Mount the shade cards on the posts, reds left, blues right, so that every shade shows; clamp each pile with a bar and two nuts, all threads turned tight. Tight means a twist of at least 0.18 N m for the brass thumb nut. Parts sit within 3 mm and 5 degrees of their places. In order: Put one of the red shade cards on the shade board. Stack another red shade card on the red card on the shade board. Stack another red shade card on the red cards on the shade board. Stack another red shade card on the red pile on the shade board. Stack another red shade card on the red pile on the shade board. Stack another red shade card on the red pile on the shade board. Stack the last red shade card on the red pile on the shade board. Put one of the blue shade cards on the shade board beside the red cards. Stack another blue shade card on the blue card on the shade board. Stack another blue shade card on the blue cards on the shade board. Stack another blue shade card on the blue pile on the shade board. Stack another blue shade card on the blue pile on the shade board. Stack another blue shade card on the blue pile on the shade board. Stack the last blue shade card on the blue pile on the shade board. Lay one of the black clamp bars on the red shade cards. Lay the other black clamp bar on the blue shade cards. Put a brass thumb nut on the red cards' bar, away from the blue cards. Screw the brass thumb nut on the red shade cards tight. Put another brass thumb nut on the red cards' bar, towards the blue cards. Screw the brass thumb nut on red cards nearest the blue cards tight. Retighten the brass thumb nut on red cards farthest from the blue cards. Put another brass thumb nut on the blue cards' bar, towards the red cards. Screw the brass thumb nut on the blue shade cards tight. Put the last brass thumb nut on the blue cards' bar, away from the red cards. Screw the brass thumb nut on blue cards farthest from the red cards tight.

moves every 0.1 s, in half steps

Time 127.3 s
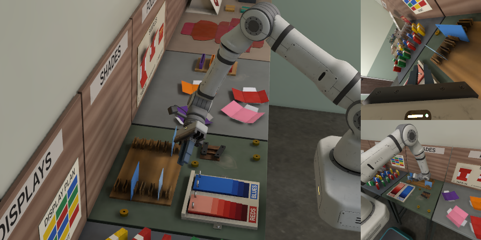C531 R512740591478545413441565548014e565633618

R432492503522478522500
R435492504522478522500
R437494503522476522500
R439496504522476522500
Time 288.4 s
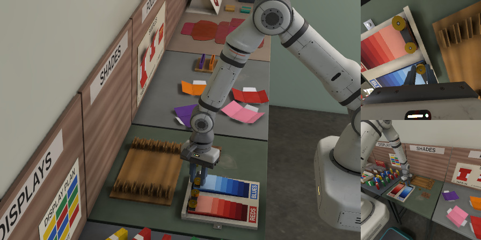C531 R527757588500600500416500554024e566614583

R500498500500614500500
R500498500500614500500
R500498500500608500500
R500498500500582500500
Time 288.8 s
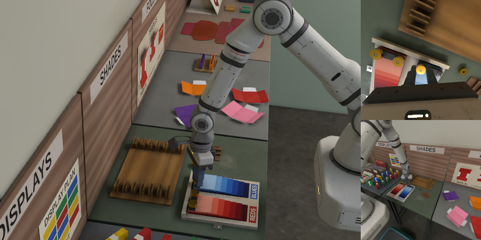C531 R527757588499600500478500598024e566614583

R500498500500552500500
R502498499500524500500
hold
hold
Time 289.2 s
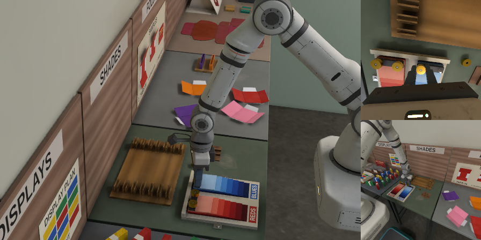C531 R527757589499600500493500600023e566614583

R502498499500502500510
R502498499500502500509
hold
hold
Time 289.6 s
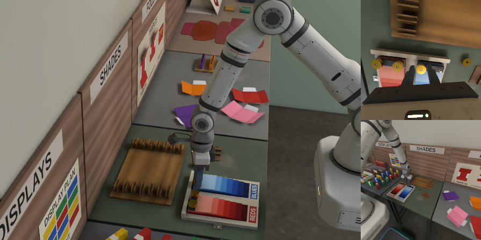C531 R527757588499600500494500600032e566613583

R500500500500494500500
R500500500500456500500
R500500500500416500500
R501500502500398500500
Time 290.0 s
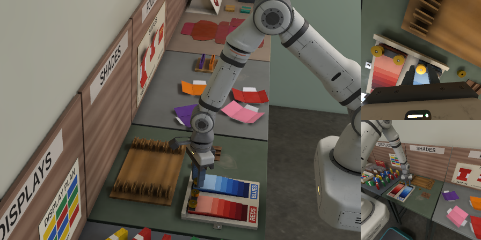C531 R527757588499600500455500589032e566614583

R501500502500402500500
R500500500500436500500
hold
R500500500500496500500
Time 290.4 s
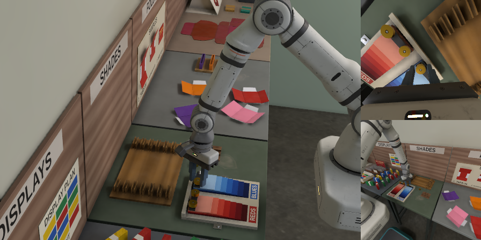C531 R527757588499600500425500566032e566614583

R500498500500500500468
hold
hold
hold
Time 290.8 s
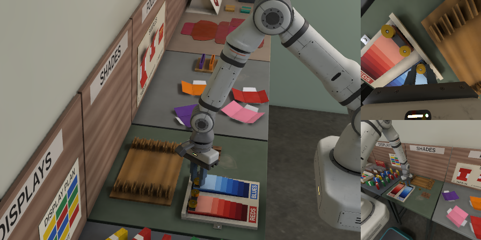C531 R527757588500600500425500566023e566614583

hold
hold
R500500500500506500500
R500500500500536500500
R500500500500572500500
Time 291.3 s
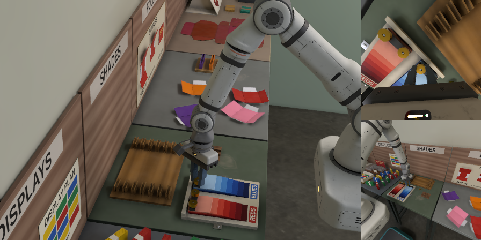C531 R527757588500600500437500578023e566614583

R500500500500590500500
R500500500500588500500
R500500500500570500500
R500500500500546500500
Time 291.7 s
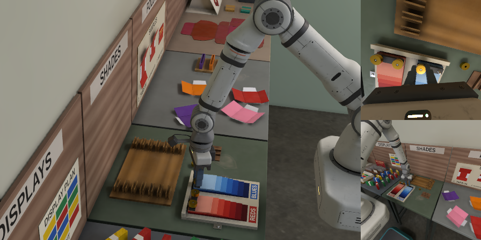C531 R527757589499600500483500599023e566614583

R500500500500524500500
hold
hold
R502500499500508500512
hold
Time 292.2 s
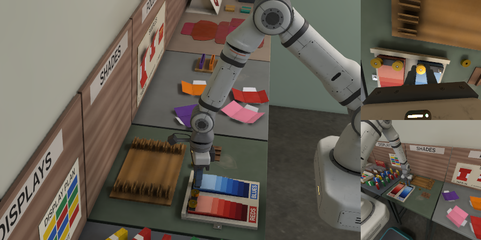C531 R527757589499600500491500600023e566613583

hold
hold
hold
hold
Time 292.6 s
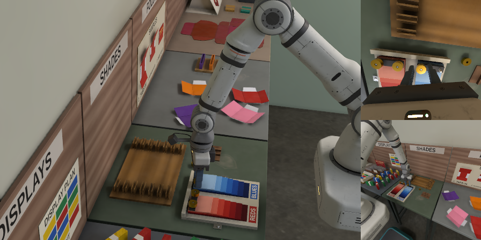C531 R527757588499600500494500600035e566614583

R501498502500500500500
R499490503500498500500
R501478509500496500505
R499470526500488500500
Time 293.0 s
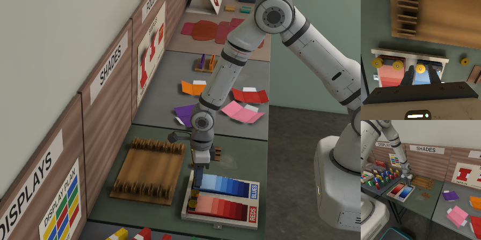C531 R527755589499600500493500600037e567612583

R500468547499480498500
R498478571499474498500
R497490588500470500500
R498504597500468500500
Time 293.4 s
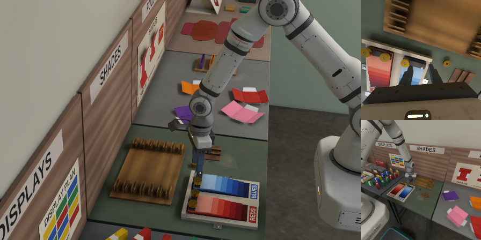C531 R526750603500600500475500597040e571610591

R498516594500470500500
R498532583500470500500
R498540567500470500500
R501538544502476499500
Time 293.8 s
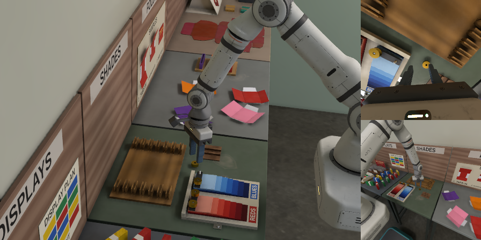C531 R526756621500600499454501589040e569616603

R502528522503486501500
R500514507501494502500
hold
R500500500
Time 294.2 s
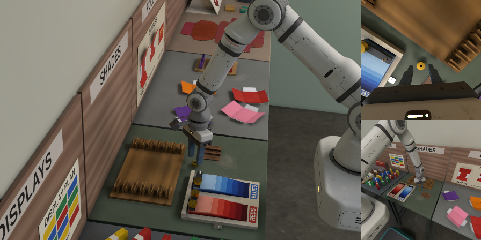C531 R526760624500600500448500586040e567620606

hold
R502502499
R500510500
R500520500
R498526501
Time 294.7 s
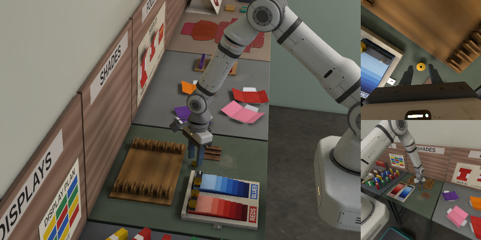C531 R526762624500600500448500586040e566621606

R500522500
R500512500
hold
hold
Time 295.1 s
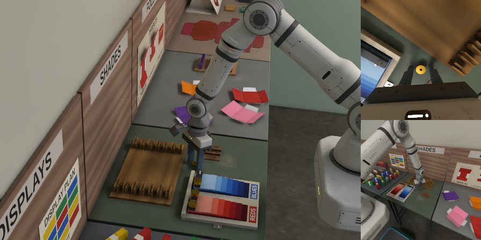C531 R526765624500600500448500586040e565624607

R500500500500500500460
hold
hold
hold
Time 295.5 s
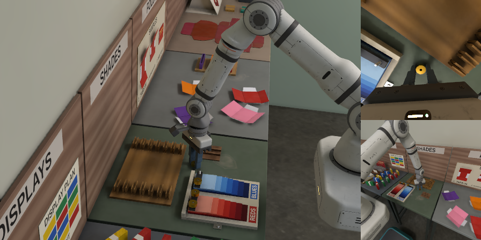C531 R526765624500600500448500586025e565624607

hold
hold
R500498500
R501490497500498500500
R500478493500494500500
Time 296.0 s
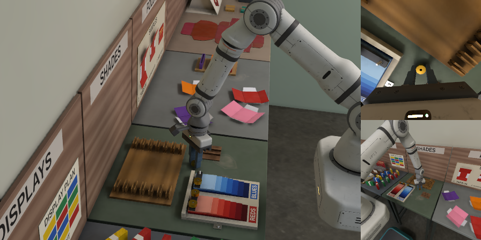C531 R526764623500600500448500585025e565623606

R503458477500488500500
R507442461500480500500
R511436440500474500500
R511442426500470500500
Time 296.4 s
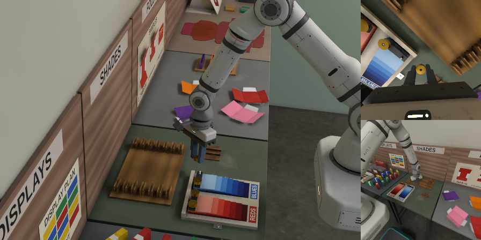C531 R527752614500600500435500576025e570614600

R510466427499468498500
R509490437499468498500
R508508458500476500500
R504514476500478500500
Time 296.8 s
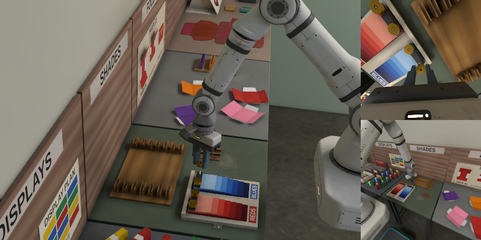C531 R529750603500600500422500562025e571609591

R501512490500448500500
R499504498500412500500
R500500500500394500500
R501498502499390498500
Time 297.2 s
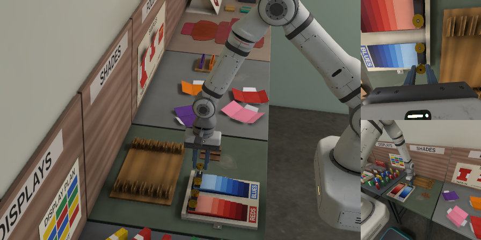C531 R529752601500600500400500502025e570610591

R501500502499388498500
R500500500498388501500
R500500500498390501500
R500498500500390500500
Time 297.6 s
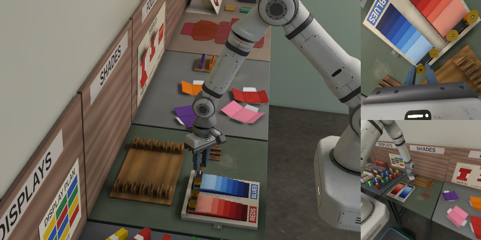C531 R529752601500600500430500429025e570610591

R500500500500390500500
R500500500500388500500
R500500500500388500500
R500498500500390500500
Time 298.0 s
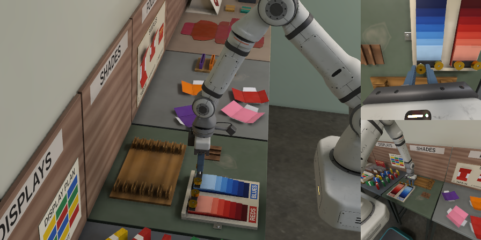C531 R529752601500600500503500400025e570610591

R502498499500390500500
R502500499500388500500
R500500500500388500500
R500500500500390500500
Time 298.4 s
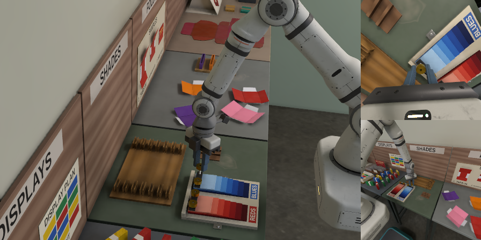C531 R529752601500600500575500434025e570610591

R500498500500390500500
R500498500500390500500
R500500500500388500500
R500500500500388500500
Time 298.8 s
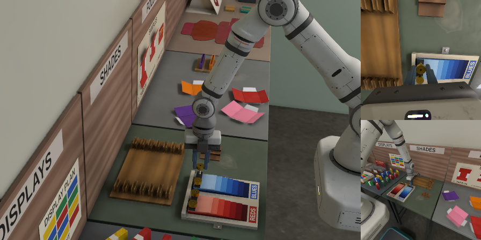C531 R529752601500600500600500498025e570610591

R501500502500390500500
R501498502500390500500
R500500500498388501500
R500500500498396501500
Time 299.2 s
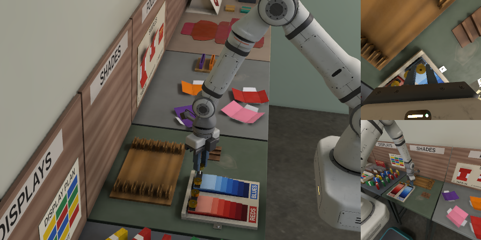C531 R529752601500600500562500578025e570610591

R500500500500434500500
hold
R502498499500496500500
hold
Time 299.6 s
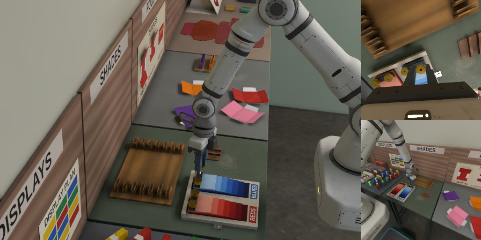C531 R529752601500600500546500589025e570610591

hold
R498502501
R498506501
R500512500
R500514500
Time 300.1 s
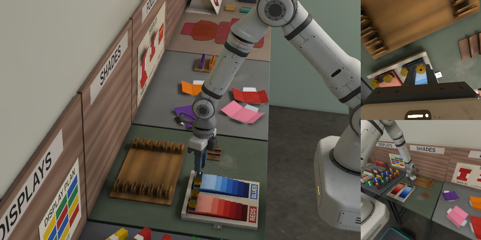C531 R529752602500600500546500589025e570611591

R500516500
R500518500501506502500
R500512500501546502500
R500504500500588500500
